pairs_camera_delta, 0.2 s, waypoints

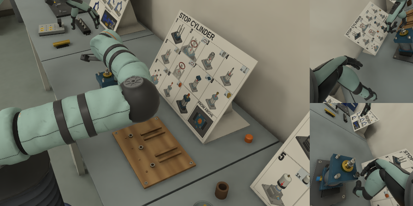R -116 -84 988, 0 77 64, 29 -61 74, 7, tips 15 25 90, 15 54 92, 5 36 62. L -265 -293 1102, 1 77 63, -99 9 -11, 74, tips 12 4 105, 20 -82 105, 6 -83 105. Camera 687, 0 -77 -64

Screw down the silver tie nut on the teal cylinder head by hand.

R: position x=-25 y=-6 z=+8 rotation rx=+0.0 ry=+0.1 rz=-0.1 grip=-1 thumb thumb_x=+0 thumb_y=+0 thumb_z=+0 index index_x=+0 index_y=-1 index_z=-1 middle middle_x=+0 middle_y=+0 middle_z=+0 | L: position x=+0 y=+0 z=+0 grip=+1 thumb thumb_x=+0 thumb_y=+0 thumb_z=+0 index index_x=+0 index_y=+1 index_z=+0 middle middle_x=+0 middle_y=+0 middle_z=+0
